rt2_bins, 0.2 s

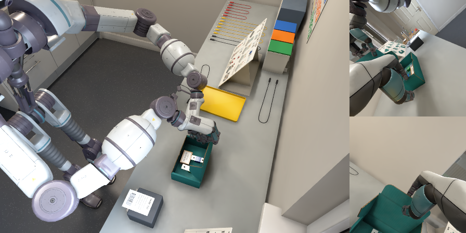R 801 90 1017, 34 3 -94, 94 9 34, 14, tips 22 33 153, 24 80 154, 8 54 93. L 701 221 853, 28 -22 -94, -12 96 -26, 24, tips 21 -27 153, 22 -89 154, 9 -54 93. Base. Camera 890 -460 1878, -24 56 -79, 92 38 -1

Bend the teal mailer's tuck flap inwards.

0 128 128 128 128 128 128 235 128 129 128 128 126 128 128 128 128 128 128 128 128 128 128 207 128 128 128 128 128 128 128 128 128 128 128 128
